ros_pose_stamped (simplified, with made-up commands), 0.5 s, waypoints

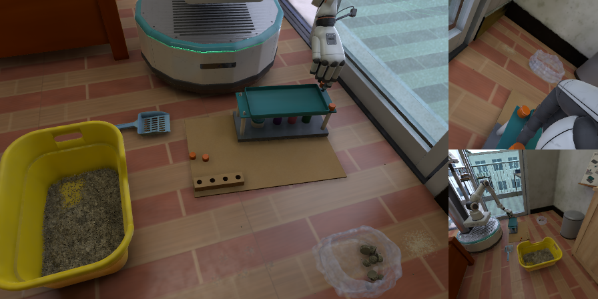R 446 379 181, 4 -1 -100, 100 0 4, 8, tips 20 46 176, 22 87 178, 9 63 94, -15 59 84, -31 57 76. Base. Camera 1289 -137 895, -61 11 -78, 14 99 4
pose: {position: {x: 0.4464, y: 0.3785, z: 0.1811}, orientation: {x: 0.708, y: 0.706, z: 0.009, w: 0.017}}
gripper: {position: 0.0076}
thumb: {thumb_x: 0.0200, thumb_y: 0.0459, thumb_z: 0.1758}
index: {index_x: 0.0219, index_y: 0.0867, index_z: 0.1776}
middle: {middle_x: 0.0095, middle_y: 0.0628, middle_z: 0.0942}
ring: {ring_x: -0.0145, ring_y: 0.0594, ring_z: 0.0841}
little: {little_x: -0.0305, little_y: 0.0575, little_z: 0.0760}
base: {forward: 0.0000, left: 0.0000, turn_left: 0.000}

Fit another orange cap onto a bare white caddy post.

pose: {position: {x: 0.4457, y: 0.3749, z: 0.1822}, orientation: {x: 0.739, y: 0.673, z: 0.011, w: 0.019}}
gripper: {position: 0.0000}
thumb: {thumb_x: 0.0203, thumb_y: 0.0500, thumb_z: 0.1748}
index: {index_x: 0.0220, index_y: 0.0825, index_z: 0.1765}
middle: {middle_x: 0.0094, middle_y: 0.0628, middle_z: 0.0941}
ring: {ring_x: -0.0148, ring_y: 0.0598, ring_z: 0.0839}
little: {little_x: -0.0297, little_y: 0.0571, little_z: 0.0765}
base: {forward: 0.0001, left: 0.0000, turn_left: 0.000}
